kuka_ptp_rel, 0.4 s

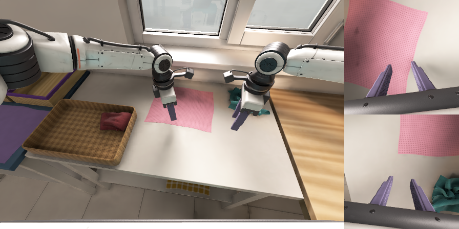R joints 93 48 -104 101 90 -78 -19, 464 -242 846, -1 -1 -100, 94 -33 0, 48. L joints 94 9 -115 71 103 -60 -20, 536 1 815, 7 -14 -99, -98 -19 -4, 54. Torso joints 336. Base. Head 0 52. Camera 145 0 1297, 61 0 -79, 0 -100 0

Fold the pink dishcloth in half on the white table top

R: PTP_REL {A1 -3.03, A2 -10.39, A3 0.61, A4 -6.44, A5 -0.96, A6 1.42, A7 -1.34}
L: PTP_REL {A1 0.46, A2 5.52, A3 0.07, A4 0.12, A5 0.10, A6 -6.85, A7 -20.35}
L: GRIP(45.7)
SET_torso({t1 1.2})
